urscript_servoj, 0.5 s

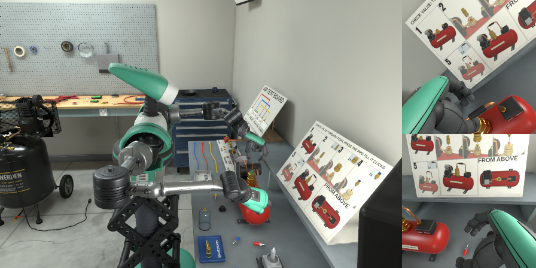R joints 74 107 -73 116 -58 45 -159, 414 -362 254, 0 65 -76, 98 -14 -11, 48, tips 15 15 124, 23 78 125, 6 78 125, -10 40 66, -22 39 60. L joints 98 1 -79 86 56 -96 79, 481 -136 301, 1 0 -100, -100 1 -1, 30, tips 15 -25 125, 23 -69 125, 6 -70 125, -10 -40 66, -21 -39 60. Torso joints 298. Base. Camera 184 -1119 818, 6 93 -37, 100 -6 0
servoj([1.2901, 1.8637, -1.2659, 2.0162, -1.0142, 0.7888, -2.7763]) # right
rq_move(128) # right
set_thumb([0.015, 0.015, 0.124]) # right
set_index([0.023, 0.078, 0.125]) # right
set_middle([0.006, 0.078, 0.125]) # right
set_ring([-0.010, 0.040, 0.066]) # right
set_little([-0.022, 0.039, 0.060]) # right
servoj([1.7182, 0.0196, -1.3725, 1.5006, 0.9803, -1.6827, 1.3794]) # left
rq_move(176) # left
set_thumb([0.015, -0.025, 0.125]) # left
set_index([0.023, -0.069, 0.125]) # left
set_middle([0.006, -0.070, 0.125]) # left
set_ring([-0.010, -0.040, 0.066]) # left
set_little([-0.021, -0.039, 0.060]) # left
set_torso([0.298])
set_base([0.000, 0.000, 0.0000])

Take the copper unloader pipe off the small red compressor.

set_thumb([0.015, 0.016, 0.124]) # right
set_index([0.024, 0.078, 0.125]) # right
set_middle([0.006, 0.079, 0.125]) # right
set_little([-0.021, 0.039, 0.060]) # right
servoj([1.7035, 0.0011, -1.3848, 1.4926, 0.9644, -1.6733, 1.3950]) # left
rq_move(175) # left
set_thumb([0.015, -0.024, 0.125]) # left
set_index([0.023, -0.069, 0.126]) # left
set_base([0.000, 0.000, -0.0001])
